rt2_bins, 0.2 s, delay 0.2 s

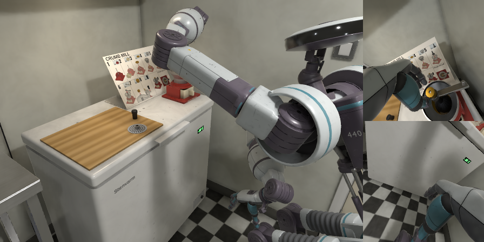R 249 132 521, 0 0 -100, 100 9 0, 119, tips 21 -14 152, 30 130 154, 6 130 155. L 917 42 1086, 1 0 -100, -85 -53 -1, 36, tips 22 -29 154, 33 -86 154, 9 -85 155. Base. Camera -236 824 1428, 72 -51 -47, -57 -82 1

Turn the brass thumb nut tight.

0 128 128 128 128 128 128 0 128 128 128 128 128 128 128 128 128 140 112 127 129 128 136 180 128 127 128 128 128 128 128 128 128 128 128 128
